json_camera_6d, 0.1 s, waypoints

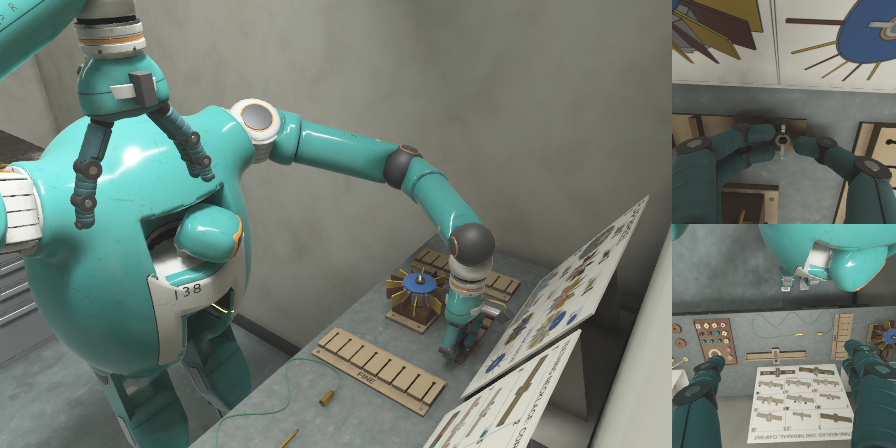R -212 -39 542, 3 87 49, 61 -40 68, 126, tips 0 -75 146, 12 74 147, -12 74 147. L 230 236 903, 3 86 50, -62 41 -67, 17, tips 0 17 129, 12 -16 131, -12 -16 131. Base. Camera 660, -2 -87 -48
{"right": {"position": [-0.212, -0.039, 0.542], "rotation": [-0.793, -0.279, 0.542, 0.609, -0.401, 0.684], "gripper": 0.126, "thumb": [0.000, -0.075, 0.146], "index": [0.012, 0.074, 0.147], "middle": [-0.012, 0.074, 0.147]}, "left": {"position": [0.230, 0.236, 0.903], "rotation": [0.783, 0.295, -0.548, -0.622, 0.408, -0.669], "gripper": 0.017, "thumb": [0.000, 0.017, 0.129], "index": [0.012, -0.016, 0.131], "middle": [-0.012, -0.016, 0.131]}, "base": [0.000, 0.000, 0.000]}

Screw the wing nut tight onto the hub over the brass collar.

{"right": {"position": [-0.212, -0.040, 0.542], "rotation": [-0.793, -0.279, 0.541, 0.609, -0.397, 0.687], "gripper": 0.126, "thumb": [0.000, -0.075, 0.146], "index": [0.012, 0.074, 0.147], "middle": [-0.012, 0.074, 0.147]}, "left": {"position": [0.230, 0.242, 0.907], "rotation": [0.782, 0.294, -0.549, -0.622, 0.407, -0.668], "gripper": 0.016, "thumb": [0.000, 0.017, 0.129], "index": [0.012, -0.017, 0.131], "middle": [-0.012, -0.016, 0.131]}, "base": [0.000, 0.001, -0.001]}
